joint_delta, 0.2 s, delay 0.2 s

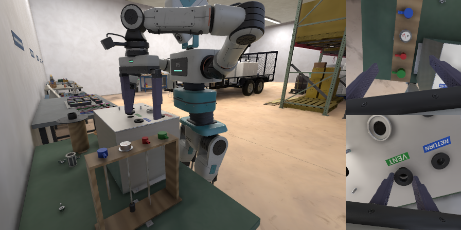R joints 104 -2 -95 83 -87 89 -77, 449 71 330, 19 -7 -98, 32 95 0, 46. L joints 131 58 -122 94 -70 92 -124, 460 360 390, 0 0 -100, 44 -90 0, 128. Torso joints 399. Base. Camera 576 847 522, -40 -87 -28, -91 42 -2

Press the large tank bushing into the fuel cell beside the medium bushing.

R494503495505496495506490 B500500500
